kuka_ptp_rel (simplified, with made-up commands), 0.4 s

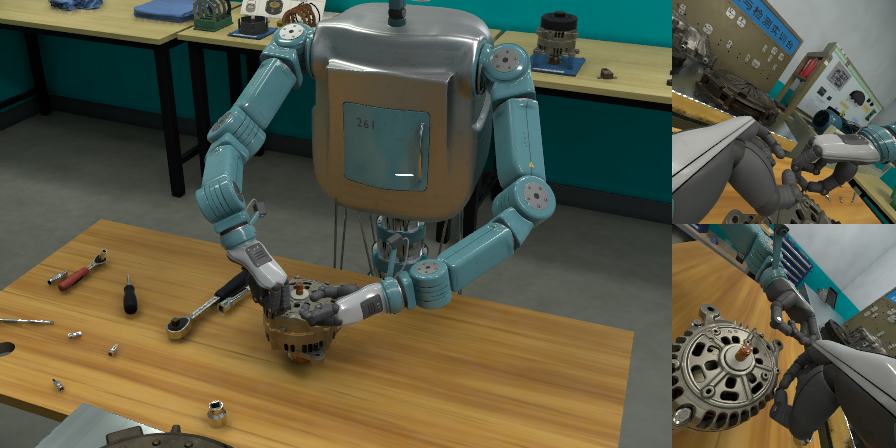R joints 75 6 -53 42 73 -65 -43, 645 -39 136, 0 0 -100, 42 91 0, 0, tips 17 35 107, 19 53 108, 7 45 63. L joints 55 22 -54 61 130 -26 -3, 643 28 174, -3 -98 -21, -100 3 0, 10, tips 17 -29 106, 18 -65 107, 6 -44 74. Torso joints 287. Base. Camera 1671 512 958, -81 -33 -48, -38 93 -1

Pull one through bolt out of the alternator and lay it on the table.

R: PTP_REL {A1 0.31, A2 0.24, A3 0.05, A4 0.74, A5 -0.08, A6 -0.55, A7 0.66}
R: GRIP(0.1)
L: GRIP(9.7)
